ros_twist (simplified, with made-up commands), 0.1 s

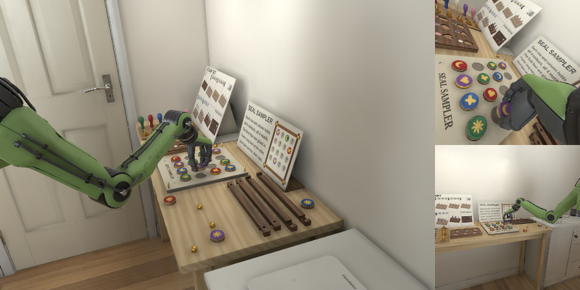R 655 -150 57, -1 0 -100, 100 1 -1, 33, tips 15 21 125, 25 68 126, 6 69 125, -10 43 56. Base. Camera -131 -828 561, 74 56 -39, 58 -81 -7

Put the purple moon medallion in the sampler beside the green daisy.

twist: {linear: {x: 0.003, y: -0.002, z: -0.023}, angular: {x: 0.00, y: 0.00, z: 0.00}}
gripper: {position: 0.018}
thumb: {thumb_x: 0.000, thumb_y: -0.010, thumb_z: 0.005}
index: {index_x: 0.005, index_y: 0.013, index_z: 0.006}
middle: {middle_x: 0.000, middle_y: 0.000, middle_z: 0.000}
ring: {ring_x: 0.000, ring_y: 0.000, ring_z: 0.000}
cmd_vel: {linear: {x: 0.000, y: 0.000}, angular: {z: 0.00}}
